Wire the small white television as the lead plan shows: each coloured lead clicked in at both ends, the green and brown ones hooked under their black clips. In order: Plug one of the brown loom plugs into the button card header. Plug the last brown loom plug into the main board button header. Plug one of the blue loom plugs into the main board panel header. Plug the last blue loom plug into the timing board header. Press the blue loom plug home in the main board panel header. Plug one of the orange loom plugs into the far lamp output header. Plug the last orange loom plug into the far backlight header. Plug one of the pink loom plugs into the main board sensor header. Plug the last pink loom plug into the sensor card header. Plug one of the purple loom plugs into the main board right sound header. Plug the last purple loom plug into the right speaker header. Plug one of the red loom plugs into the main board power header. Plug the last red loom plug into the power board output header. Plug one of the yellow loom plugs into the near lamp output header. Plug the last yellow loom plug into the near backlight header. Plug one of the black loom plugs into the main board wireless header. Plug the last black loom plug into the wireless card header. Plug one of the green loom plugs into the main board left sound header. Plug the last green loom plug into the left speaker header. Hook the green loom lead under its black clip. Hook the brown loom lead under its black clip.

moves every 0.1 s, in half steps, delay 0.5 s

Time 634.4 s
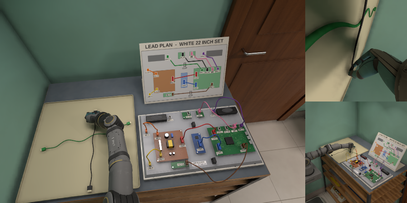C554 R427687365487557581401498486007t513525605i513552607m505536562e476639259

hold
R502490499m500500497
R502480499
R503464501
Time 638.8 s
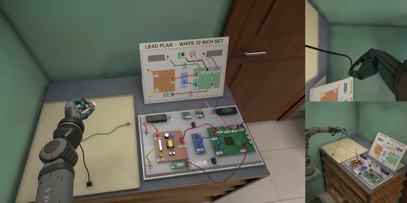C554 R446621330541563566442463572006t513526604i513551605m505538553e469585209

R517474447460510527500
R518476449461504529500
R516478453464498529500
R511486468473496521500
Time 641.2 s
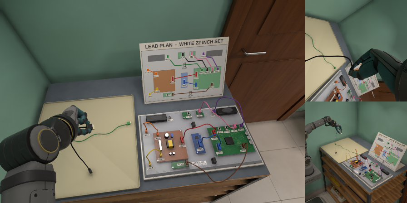C554 R452611306529594519469490595006t513526604i513551605m505538553e473584200

hold
hold
hold
hold
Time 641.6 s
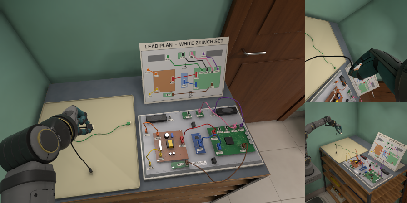C554 R452611306529594519469490595006t513526604i513551605m505538553e473584200

hold
hold
hold
hold
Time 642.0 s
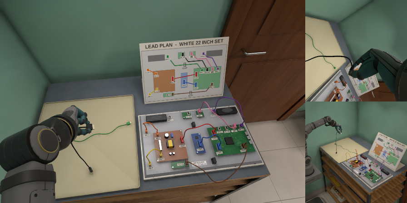C554 R452611306529594519469490595006t513526604i513551605m505538553e473584200

hold
hold
hold
hold
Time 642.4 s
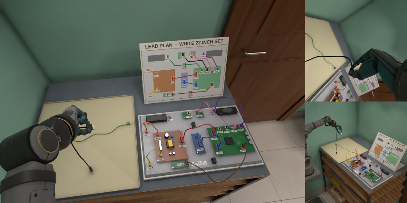C554 R452611306529594519469490595006t513526604i513551605m505538553e473584200

R503498501
R501486502498504504500
R502470503496510505500
R503460505494514506500
R503456505494514506500
R503454505494514506500
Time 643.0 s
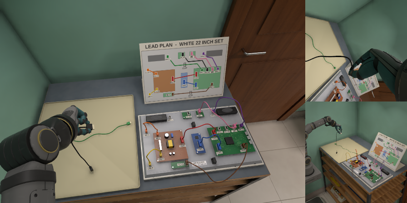C554 R452611306529594519469490595006t513526604i513551605m505538553e473584200

R503454505494514506500
R503454505494516506500
R503456505494516506500
R503456505494514506500
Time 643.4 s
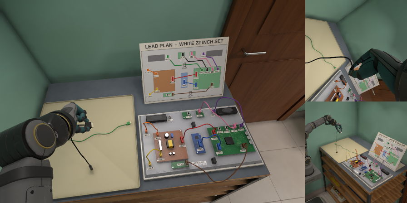C554 R452606306527595515475492596006t513526604i513551605m505538553e472584203

R504458507494514506500
R503470505
R502484503497506502500
hold
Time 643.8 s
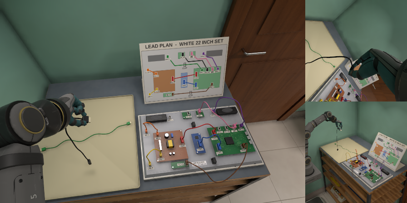C554 R452600307525596511482494598006t513526604i513551605m505538553e470585207

hold
hold
hold
hold
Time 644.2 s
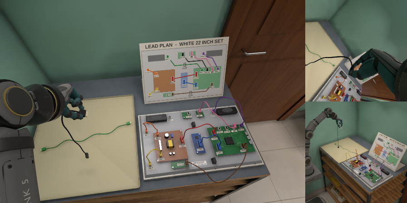C554 R452593307522597505490497599006t513526604i513551605m505538553e468587215

hold
hold
B501494500
B502482500
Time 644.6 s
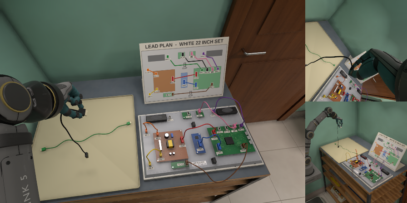C554 R452592307523597505491497600006t513526604i513551605m505538553e467587215

B503469500
B505457500
B506447500
B507440500
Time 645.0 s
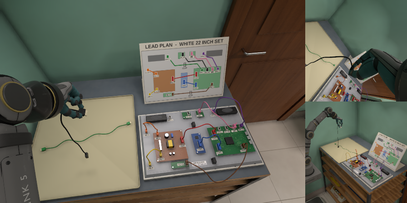C554 R452592307523597505491497600006t513526604i513551605m505538553e467587215

B507435500
B507434500
B507435500
B507439500
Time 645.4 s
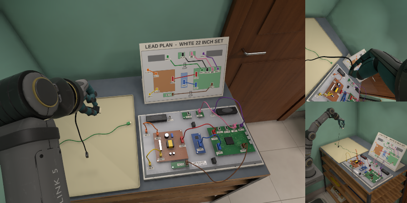C554 R466592310523597505491497600006t513526604i513551605m505538553e484587219

B506446500
B505455500
B504467500
B503480500
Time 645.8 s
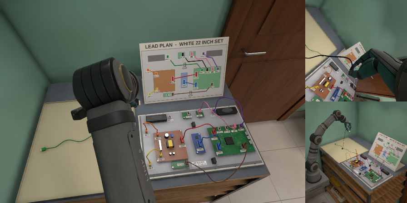C554 R489592316523597505491497600006t513526604i513551605m505538553e504587224

hold
hold
hold
hold
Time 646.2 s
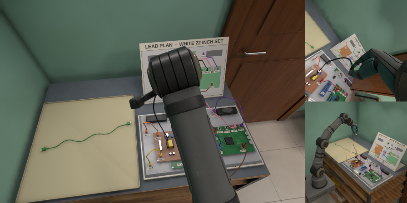C554 R512592321522597505491497600006t513526604i513551605m505538553e526587229

hold
hold
hold
hold
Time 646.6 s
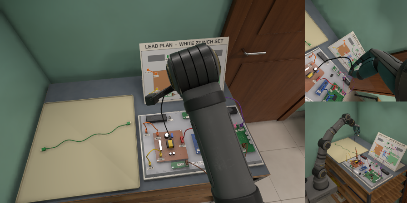C554 R516592322522597505491497600006t513526604i513551605m505538553e531587230

hold
hold
hold
hold
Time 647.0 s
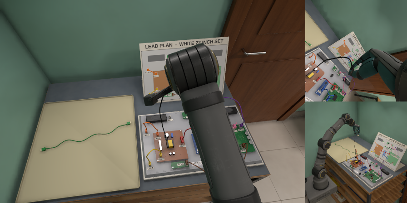C554 R516592322523597505491497600006t513526604i513551605m505538553e531587230

hold
hold
hold
hold
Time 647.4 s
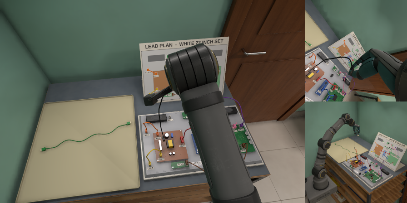C554 R516592322523597505491497600006t513526604i513551605m505538553e531587230

R507500503
R512500504
R522500510500502500500
R529500513500504500500
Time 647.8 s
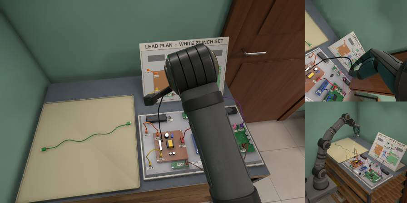C554 R516592322523597505491497600006t513526604i513551605m505538553e531587230

R538500519500508500500
R544500522500510500500
R554502528500512500500
R560504529500512500500
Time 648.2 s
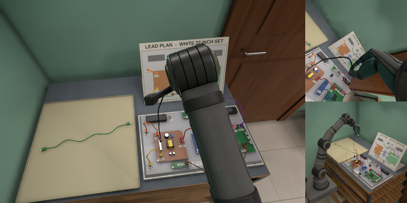C554 R517592322523597505491497600006t513526604i513551605m505538553e531587230

R569508533500512500500
R574510532500512500500
R574514532500512500500
R570518530502512499500
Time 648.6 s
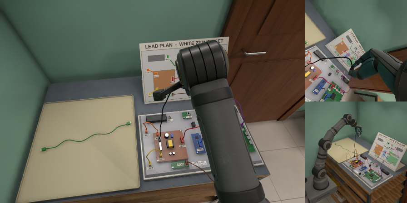C554 R522593325523597504494497600006t513526604i513551605m505538553e532588232

R562522528502510499500
R556522522502508499500
R548522517
R541520513
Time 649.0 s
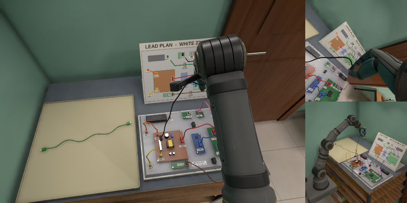C554 R533594329523597502501498600006t513526604i513551605m505538553e534590237

R531520509
R523518507
R517516504
R508512502
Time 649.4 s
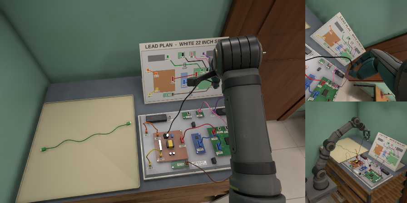C554 R543597334523597501507497600006t513526604i513551605m505538553e536591239

R504508500
hold
hold
R501500502
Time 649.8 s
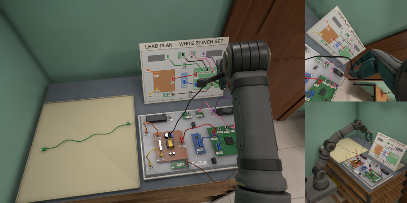C554 R549600335523597501508497600006t513526604i513551605m505538553e537591239

hold
hold
hold
hold
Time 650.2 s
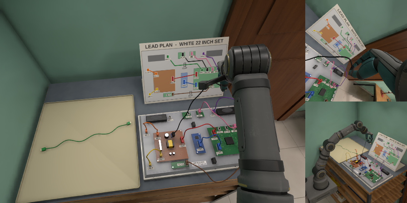C554 R550602335523597501508497600006t513526604i513551605m505538553e538590238

hold
hold
hold
hold
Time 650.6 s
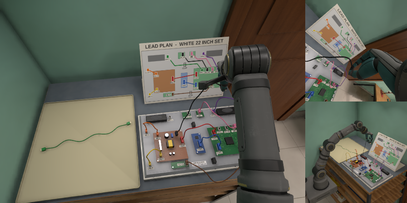C554 R550602336523597501508497600006t513526604i513551605m505538553e538590238

hold
hold
hold
hold
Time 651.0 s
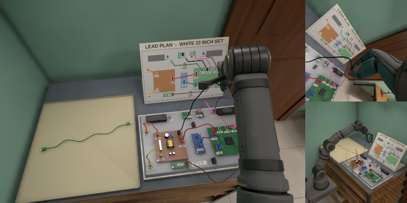C554 R550602336523597501508497600006t513526604i513551605m505538553e538590238

hold
hold
hold
hold
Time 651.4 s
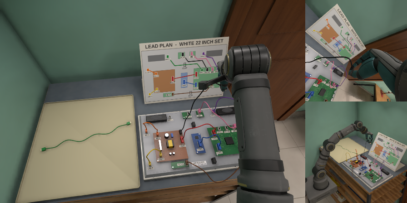C554 R550602336523597501508497600006t513526604i513551605m505538553e538590238

hold
hold
hold
hold
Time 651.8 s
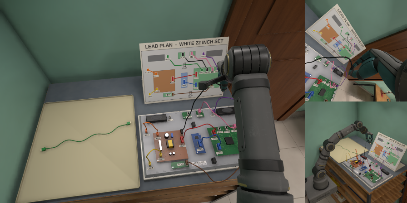C554 R550602336523597501508497600006t513526604i513551605m505538553e538590238

hold
hold
hold
hold
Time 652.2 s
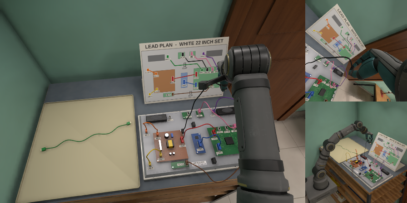C554 R550602336523597501508497600006t513526604i513551605m505538553e538590238

hold
hold
hold
hold
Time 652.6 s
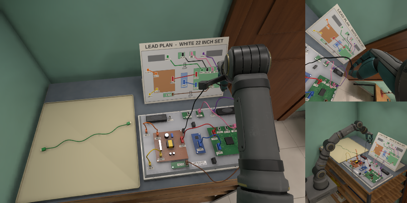C554 R550602336523597501508497600006t513526604i513551605m505538553e538590238

hold
hold
hold
hold
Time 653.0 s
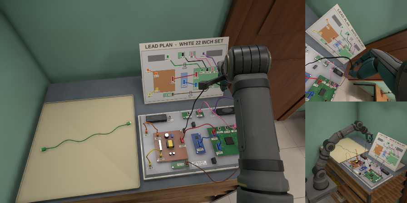C554 R550602336523597501508497600006t513526604i513551605m505538553e538590238

hold
hold
hold
R501502502
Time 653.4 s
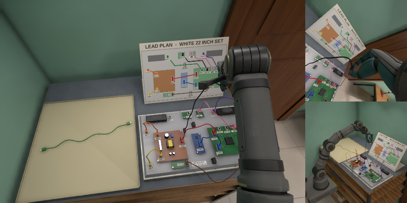C554 R550602336523597501508497600006t513526604i513551605m505538553e538590238

R502504503
R500508504
R501512506498500501500
R500514504
R502516503
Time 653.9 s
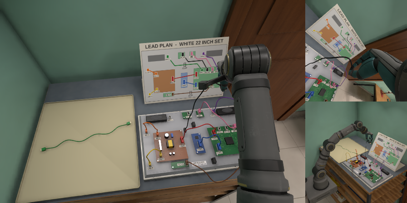C554 R550602336523597501508497600006t513526604i513551605m505538553e538590238

R501516502
R501514502
R501512502
hold
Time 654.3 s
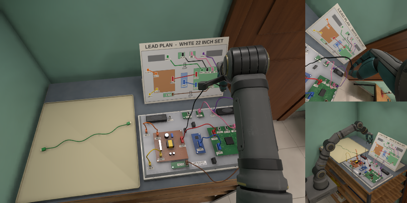C554 R550604336523597501508497600006t513526604i513551605m505538553e538590238

hold
hold
hold
hold
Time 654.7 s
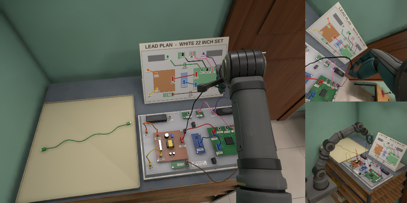C554 R550606336523597501508498600006t513526604i513551605m505538553e538590237

hold
hold
R521522499507504515500
R540546496511508529500
R557566493515512540500
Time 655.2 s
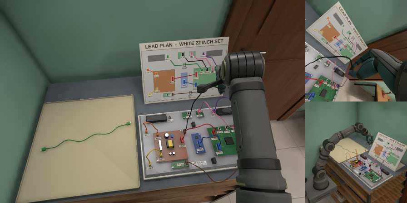C554 R550607337523597501508497600006t513526604i513551605m505538553e538590237

R562572490516514544500
R562578486516514544500
R562584483516512544500
R562588478516512544500
R561590474516512544500
R561592470515514543500
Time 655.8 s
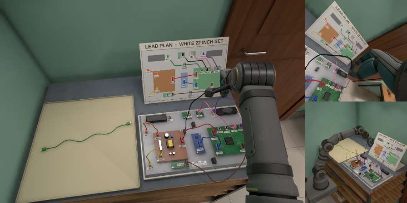C554 R555613336511599505512494599006t513526604i513551605m505538553e540588233

R559592466513514541500
R554592469511512538500
R545592474509508537500
R533594482503506536500
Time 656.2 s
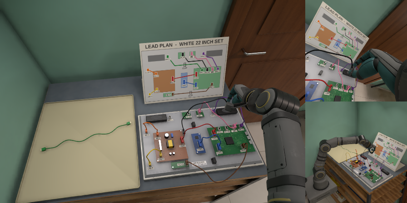C554 R564626334487598514521489597006t513526604i513551605m505538553e543586227

R526594489499502533500
R521594492497502533500
R517592494497500530500
R513582499497500523500
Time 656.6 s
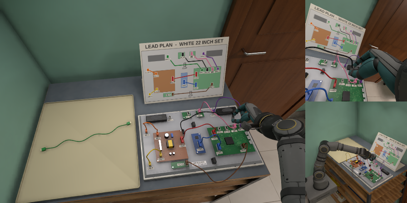C554 R574643328463590524532487594006t513526604i513551605m505538553e548586226

R508570505498500515500
R503556512500498507500
R500542519499496503500i503486495
R500526531499490498500
